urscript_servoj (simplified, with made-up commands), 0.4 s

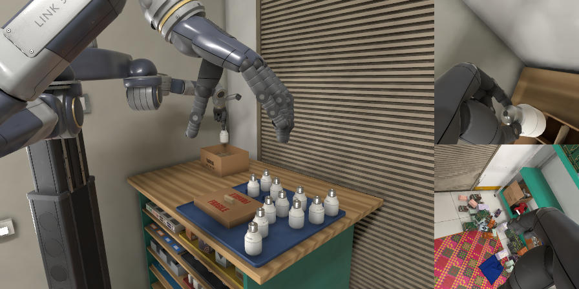R joints 67 94 -48 94 80 -98 23, 482 -343 435, 0 0 -100, 100 0 0, 96, tips 15 -12 123, 21 106 124, 4 106 125, -13 107 122, -28 104 102. L joints 99 94 -104 53 69 -60 61, 230 823 208, 0 0 -100, 13 -99 0, 11, tips 15 -28 124, 15 -65 126, 6 -43 68, -10 -41 60, -21 -40 55. Torso joints 670. Base. Camera 539 -701 510, -22 94 -25, 98 21 -4
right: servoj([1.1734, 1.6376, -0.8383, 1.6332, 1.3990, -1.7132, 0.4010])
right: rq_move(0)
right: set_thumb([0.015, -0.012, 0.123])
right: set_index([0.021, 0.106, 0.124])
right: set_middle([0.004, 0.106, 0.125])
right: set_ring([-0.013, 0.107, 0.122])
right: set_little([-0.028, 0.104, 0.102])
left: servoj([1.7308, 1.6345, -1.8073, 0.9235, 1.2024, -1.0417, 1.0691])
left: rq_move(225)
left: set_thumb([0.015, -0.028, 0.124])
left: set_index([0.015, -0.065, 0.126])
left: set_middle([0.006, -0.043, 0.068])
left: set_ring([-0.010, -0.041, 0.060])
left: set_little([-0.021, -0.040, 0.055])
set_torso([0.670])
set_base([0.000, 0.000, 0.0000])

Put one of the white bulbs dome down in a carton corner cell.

right: servoj([1.1723, 1.6402, -0.8370, 1.6305, 1.4002, -1.7144, 0.4006])
left: servoj([1.7100, 1.5648, -1.8421, 0.8852, 1.1732, -0.9937, 1.0855])
left: rq_move(255)
left: set_thumb([0.016, -0.034, 0.123])
left: set_index([0.016, -0.059, 0.124])
set_torso([0.669])
set_base([0.000, 0.000, -0.0003])
